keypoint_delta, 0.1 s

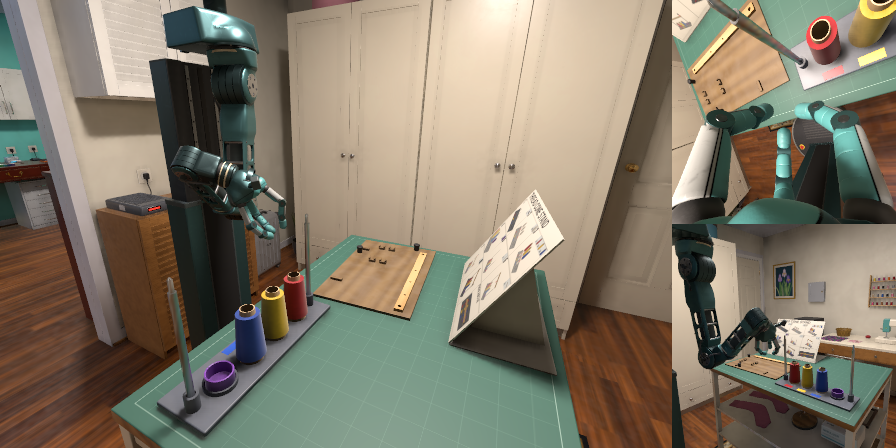R -154 263 734, 52 85 1, -85 52 -11, 30, tips 0 -23 152, 21 12 153, -20 12 153. Base. Camera 452, 0 32 95, 100 0 0

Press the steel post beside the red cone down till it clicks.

R530465490473521497475507505i500500500m500500500 B500500500
